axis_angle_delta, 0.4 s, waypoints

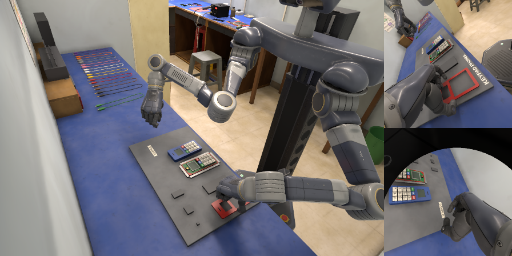R 505 -203 104, 0 0 -100, 64 77 0, 6, tips 18 31 107, 18 62 108, 7 43 74, -10 40 66, -22 39 59. L 434 196 27, 0 0 -100, 0 100 0, 40, tips 15 -9 116, 15 -85 117, 7 -43 74, -10 -40 66, -22 -39 60. Base. Camera 805 496 673, -44 -66 -61, -85 53 4

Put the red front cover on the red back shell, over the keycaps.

right position: 0.0 0.0 -0.1; rotation: -0.01 -0.01 -1.00 0.2; gripper: 0.6; thumb: 0.0 0.0 0.0; index: 0.0 0.0 0.0; middle: 0.0 0.0 0.0; ring: 0.0 0.0 0.0; little: 0.1 -0.1 0.0
left position: 0.1 -0.1 0.0; gripper: 4.0; thumb: 0.0 0.0 0.0; index: 0.1 0.0 0.0; middle: 0.0 0.0 0.0; ring: 0.0 0.0 0.0; little: 0.0 0.0 -0.1
base: 0.0 0.0 0.0
